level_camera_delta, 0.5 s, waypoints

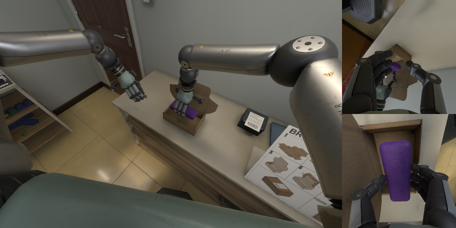R 73 526 443, 0 100 1, -57 0 -82, 54, tips 0 -38 145, 23 33 146, 0 33 146, -23 33 146. L -159 464 488, 50 86 -9, -7 14 99, 29, tips 0 24 145, 23 -23 146, 0 -23 146, -23 -23 147. Base. Head 10 52. Camera 1443, 0 79 61, 100 0 0

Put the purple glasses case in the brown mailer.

R509577502500501500485t500509499i500496499m500496499r500496499 L500500500500500500501t500501500i500501500m500500500r500500500 B500500500 E499500
